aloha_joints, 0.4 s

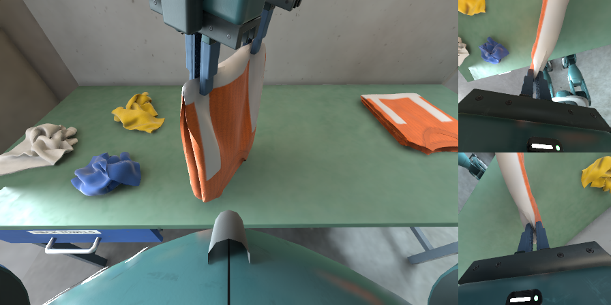R joints 125 19 -99 76 121 -89 -91, 496 -45 1165, 12 16 -98, 52 83 20, 8. L joints 131 17 -92 99 122 -102 50, 354 39 1159, 12 16 -98, -51 -83 -20, 7. Torso joints 356. Base. Head 0 48. Camera 108 0 1282, 67 0 -74, 0 -100 0
[2.288, 0.295, -1.598, 1.729, 2.137, -1.787, 0.877, 0.06, 2.186, 0.338, -1.733, 1.318, 2.111, -1.560, -1.593, 0.08, 0.356, 0.000, 0.000, 0.000, -0.001, 0.838]

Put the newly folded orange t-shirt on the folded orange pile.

[2.355, 0.335, -1.635, 1.739, 2.110, -1.796, 0.581, 0.05, 2.262, 0.428, -1.750, 1.449, 2.111, -1.506, -1.336, 0.07, 0.356, 0.000, 0.000, 0.000, -0.001, 0.838]
